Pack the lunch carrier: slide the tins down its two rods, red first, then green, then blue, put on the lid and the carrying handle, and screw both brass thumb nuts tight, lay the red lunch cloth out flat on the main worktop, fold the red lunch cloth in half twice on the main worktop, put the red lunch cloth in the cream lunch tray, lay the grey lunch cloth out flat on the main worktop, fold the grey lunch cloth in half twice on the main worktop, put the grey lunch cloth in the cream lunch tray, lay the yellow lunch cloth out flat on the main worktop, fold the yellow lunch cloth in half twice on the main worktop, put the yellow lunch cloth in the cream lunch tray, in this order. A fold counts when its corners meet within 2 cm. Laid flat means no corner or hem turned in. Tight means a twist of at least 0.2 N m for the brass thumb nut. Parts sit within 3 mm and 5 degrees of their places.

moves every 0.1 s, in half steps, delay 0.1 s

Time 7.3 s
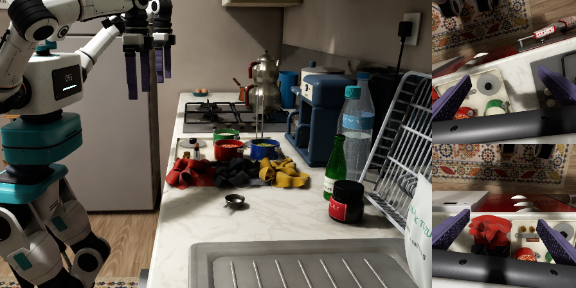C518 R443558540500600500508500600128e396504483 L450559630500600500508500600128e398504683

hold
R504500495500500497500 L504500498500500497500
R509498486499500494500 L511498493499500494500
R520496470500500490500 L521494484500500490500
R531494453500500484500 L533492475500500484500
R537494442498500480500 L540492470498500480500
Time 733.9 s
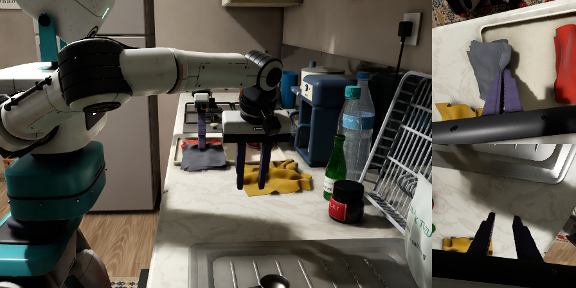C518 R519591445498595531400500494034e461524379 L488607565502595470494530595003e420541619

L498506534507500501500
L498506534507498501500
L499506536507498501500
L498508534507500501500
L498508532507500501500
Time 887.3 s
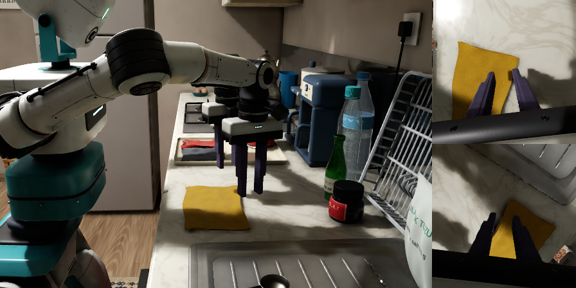C518 R520599455499600500411499455032e471521399 L507599501501600500589499545033e472537567

R497488510500470500500 L465488489500470500503e494482501
R498490512500470500500 L468490489499472502500
R498492512499472502500 L470492489499472502500
R497496513500472503500 L474496487500470500500
R497498513502470501503 L474498487500470500500
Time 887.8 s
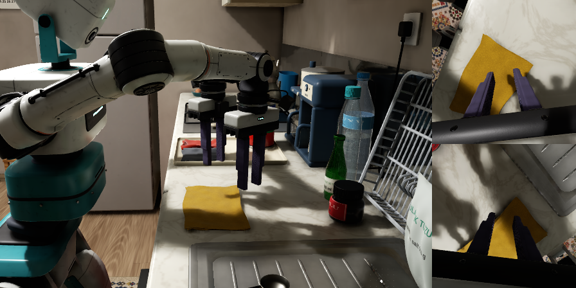C518 R519596458498600500427498432035e472521401 L498596498502600500573499568036e470532568

R497498513502470501500 L476498485500470500500
R495498516502470501500 L476496485498470499500
R495498519502470501500 L477498484497470500500
R495498519500470500500 L478498482499470502503
R495498519500472500500 L478498482500472500500e499484486
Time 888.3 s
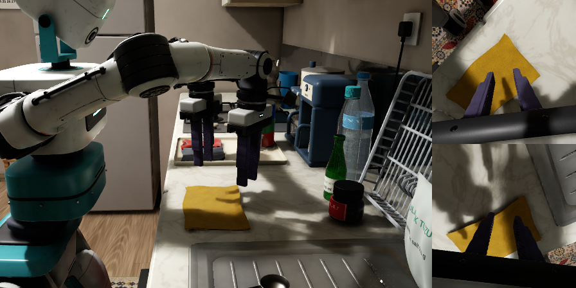C518 R518595462497600500450499414038e474523403 L492595494503600500550499587036e470530567

R494498521502472501500 L478498482500472500500e497482487
R493498525502470501500 L478498480498470499500
R493500525502470501500 L479500478498470499500
R493500525502470501500 L481500479499470502500
R491498526502470501500 L481500479499470502500
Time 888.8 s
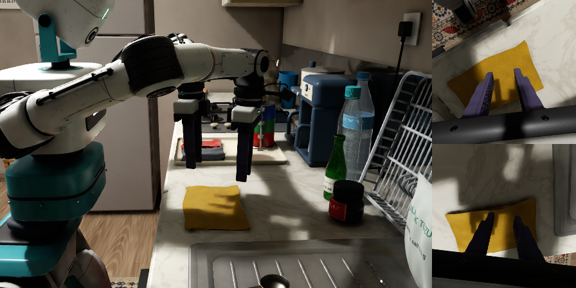C518 R516595468496600500476499403038e475524407 L486595489503600500524499597039e469526562

R493498528502470501500 L480498476498470499500
R491500526502472501503e504498521 L482498475498472499500
R492500522500478500500 L485500480500478500500
R495500516500484500500 L490502487500484500500
R498500509
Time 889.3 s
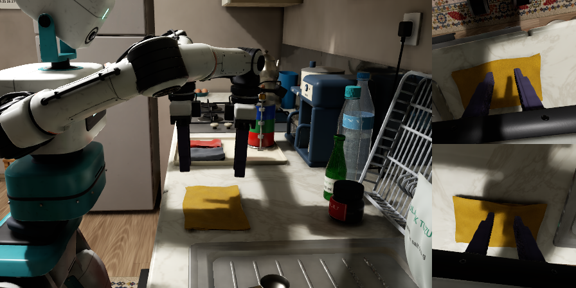C518 R514595475495600500502500400039e477524413 L481595483503600500498500600039e470523557

R500500503 L500500497500498500500
R500500500500500500500
R500500500
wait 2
R498504499 L501504498
R497510500 L501510496
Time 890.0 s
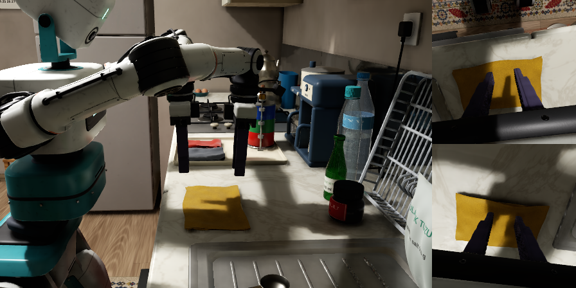C518 R514595476494600499506500400041e477524414 L480595482504600501494500600039e470523556

R496518502 L502518491
R496522502 L504522488
R493522502502500501500 L504524488498502499500
R493522502 L505524491
R494522501500502500500 L503526493e503506493
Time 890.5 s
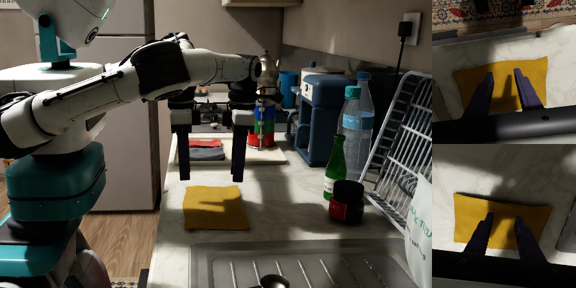C518 R513599477494600500506500400041e477526413 L481599479504600500494500600039e471526554

R494522501 L505526491
R494522501 L506524492
R494522501500502503500 L505524494500502500500
R493522502 L504524495
R493522502500500500500 L504526495
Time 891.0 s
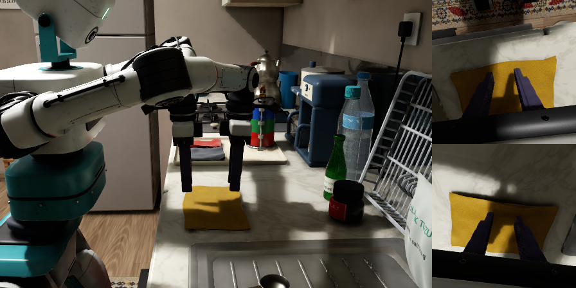C518 R511605477493600500504500400041e478529412 L482606477504600500495500600039e472528551

R494520501 L505526497
R494520501 L507526498
R494522501 L505526497
R496524499 L504524498
R498524499 L503522500
